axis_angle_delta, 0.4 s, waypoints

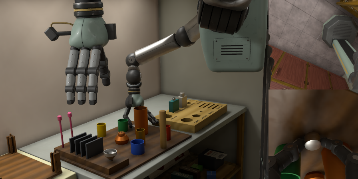R 481 -420 33, -5 28 -96, -100 5 7, 23, tips 0 -22 145, 23 103 129, 0 18 147, -23 100 132. L 334 449 432, 0 0 -100, 0 -100 0, 126, tips 0 76 145, 23 -74 147, 0 -74 147, -23 -74 147. Base. Camera 70 1122 599, 25 -94 -24, -97 -24 -5

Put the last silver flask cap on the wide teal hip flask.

right position: 0.0 0.0 0.0; gripper: 0.6; thumb: 0.0 1.6 -0.5; index: 0.0 -1.0 0.9; middle: 0.0 -2.3 -1.0; ring: 0.0 -1.0 0.7
left position: 0.0 0.0 0.0; rotation: -0.05 -1.00 -0.04 0.1
base: 0.0 0.0 0.0
